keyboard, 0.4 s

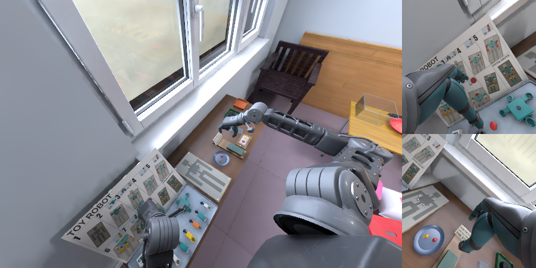R 149 615 462, 0 100 0, -92 0 40, 40, tips 15 8 124, 15 83 125, 6 44 75, -10 40 66. L -178 633 71, 0 100 0, 82 0 -57, 96, tips 15 12 123, 21 -106 124, 4 -106 125, -13 -107 122. Base. Camera 813, 0 80 60, 100 0 0

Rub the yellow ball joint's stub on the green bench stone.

R> a8 f47 s18 q15 x23 thumb 0 11 0 index 0 -12 0
